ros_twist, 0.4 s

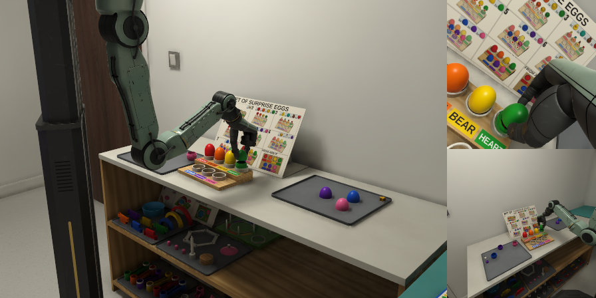R 513 257 874, 0 0 -100, 83 56 0, 21, tips 20 27 148, 20 81 150, 8 53 76, -13 51 68. Camera 45 -1455 1468, 21 93 -31, 97 -23 -1

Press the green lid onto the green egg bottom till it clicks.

twist: {linear: {x: -0.003, y: -0.001, z: -0.047}, angular: {x: 0.00, y: 0.00, z: 0.00}}
gripper: {position: 0.006}
thumb: {thumb_x: 0.000, thumb_y: 0.000, thumb_z: 0.000}
index: {index_x: 0.000, index_y: 0.000, index_z: 0.000}
middle: {middle_x: 0.000, middle_y: 0.000, middle_z: 0.000}
ring: {ring_x: 0.000, ring_y: 0.000, ring_z: 0.000}
